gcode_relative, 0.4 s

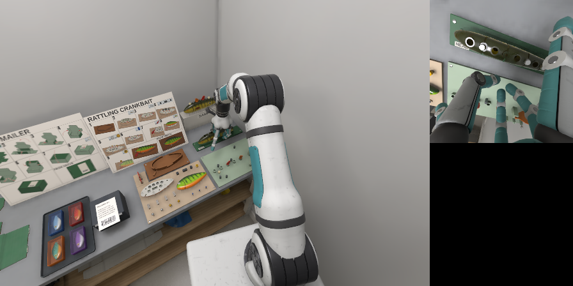R 678 -37 80, 0 0 -100, -34 -94 0, 17, tips 0 -17 147, 112 -36 130, 10 13 147, -10 13 147, -113 -37 129. Base. Camera 19 168 814, 63 -16 -76, -25 -97 0

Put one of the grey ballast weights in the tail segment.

G91 G1 X-35.1 Y-52.8 Z-26.8 A0.2 B-0.1 C-19.1 S19.9
